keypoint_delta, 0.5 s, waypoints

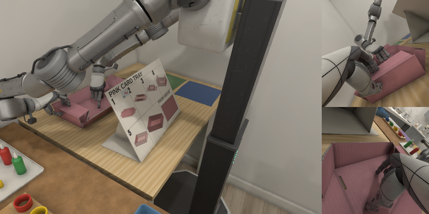R -276 612 978, 0 100 -1, 1 -1 -100, 54, tips 11 2 134, 16 97 136, 7 47 79, -11 44 70. L -403 565 812, 29 81 51, -40 58 -70, 35, tips 15 -27 133, 24 -77 135, 6 -80 135, -11 -75 131. Base. Camera 630, 4 54 84, 100 -7 0

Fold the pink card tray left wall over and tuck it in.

R509467502497506491510494476t499495501i500508500m500500500r500500501 L499501501495509490506494508t499508501i500493501m500496501r500491500 B500500500
